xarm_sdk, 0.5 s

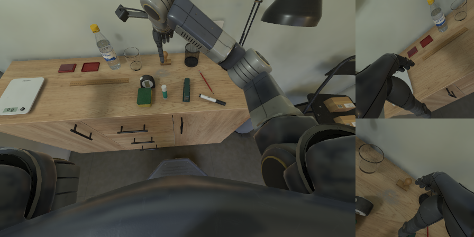R 577 26 186, 0 0 -100, 100 0 0, 96, tips 15 -12 123, 21 106 124, 4 106 125, -13 107 122, -28 104 102. L 341 506 267, 0 0 -100, -100 0 0, 96, tips 15 12 123, 21 -106 124, 4 -106 125, -13 -107 122, -28 -104 102. Camera 94 -3 535, 43 -3 -90, -8 -100 0
right.set_servo_cartesian([577.3, 25.6, 185.6, -179.8, 0.1, 90.1])
right.set_gripper_position(850)
right.move_thumb(14.9, -12.0, 123.1)
right.move_index(21.1, 105.6, 124.3)
right.move_middle(3.9, 106.3, 125.3)
right.move_ring(-12.6, 106.7, 121.6)
right.move_little(-28.2, 104.3, 102.2)
left.set_servo_cartesian([341.2, 506.4, 266.9, 179.9, -0.1, -90.0])
left.set_gripper_position(850)
left.move_thumb(15.0, 12.0, 123.1)
left.move_index(21.1, -105.7, 124.2)
left.move_middle(4.0, -106.0, 125.3)
left.move_ring(-12.5, -106.9, 121.5)
left.move_little(-28.1, -104.4, 102.2)

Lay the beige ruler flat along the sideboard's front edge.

right.set_servo_cartesian([577.3, 25.5, 185.8, -179.9, 0.0, 90.1])
left.set_servo_cartesian([341.1, 506.2, 266.8, 179.9, -0.1, -90.0])
left.set_gripper_position(637)
left.move_index(15.8, -105.7, 124.2)
left.move_middle(5.9, -43.0, 77.8)
left.move_ring(-10.4, -40.2, 67.0)
left.move_little(-22.0, -39.3, 62.8)
